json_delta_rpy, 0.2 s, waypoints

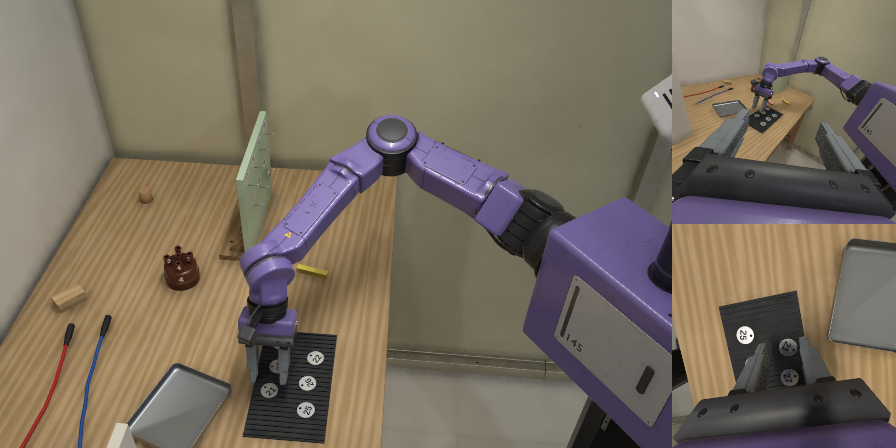R 533 -355 64, 19 26 -95, 81 -59 0, 43. L 512 96 321, -18 -97 -15, -98 18 6, 94. Base. Camera 798 331 1057, -38 -65 -66, -86 51 0

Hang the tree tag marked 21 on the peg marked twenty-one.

{"right": {"position": {"x": 1.7, "y": 0.6, "z": -3.3}, "rotation": {"roll": 0.1, "pitch": -0.4, "yaw": 0.1}}, "left": {"position": {"x": -0.5, "y": -0.4, "z": 0.3}}, "base": {"forward": 0.1, "left": 0.0, "turn_left": 0.0}}
